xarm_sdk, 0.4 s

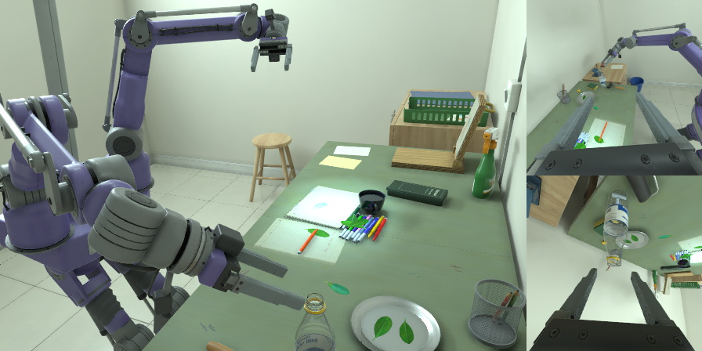R 716 -345 246, 62 52 -59, -64 77 -1, 63. L 444 253 457, 26 -90 -35, -96 -28 0, 80. Camera 896 -767 617, -40 83 -40, 91 41 -6
right.set_servo_cartesian([715.8, -344.7, 246.4, -179.5, 53.8, -139.6])
right.set_gripper_position(673)
left.set_servo_cartesian([443.7, 253.0, 457.3, 179.7, -69.2, -73.2])
left.set_gripper_position(850)

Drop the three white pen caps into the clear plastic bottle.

right.set_servo_cartesian([639.5, -377.2, 261.4, -179.4, 42.2, -139.2])
right.set_gripper_position(847)
left.set_servo_cartesian([443.4, 253.1, 457.3, 179.7, -69.2, -73.2])
